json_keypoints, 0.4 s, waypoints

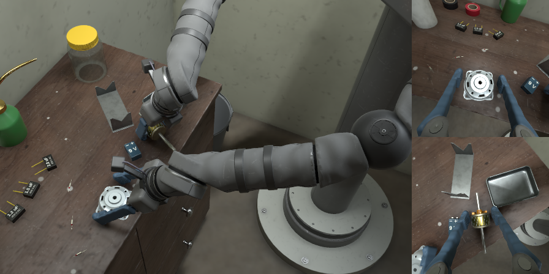R 639 -87 29, 10 -40 -91, -97 -26 1, 55. L 791 57 20, 53 -47 -71, -66 -75 0, 89. Camera 826 583 884, -27 -55 -79, -91 41 2
{"right": {"points": [627.1, -39.2, 137.9, 675.0, -77.5, 28.1, 602.4, -97.1, 29.1]}, "left": {"points": [727.4, 113.8, 104.8, 754.7, 16.5, 20.1, 826.9, 98.2, 19.8]}}

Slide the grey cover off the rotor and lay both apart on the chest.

{"right": {"points": [624.8, -31.6, 174.3, 672.8, -69.7, 64.5, 600.2, -89.3, 65.3]}, "left": {"points": [717.6, 123.9, 139.7, 744.5, 26.4, 55.2, 816.9, 108.0, 54.5]}}
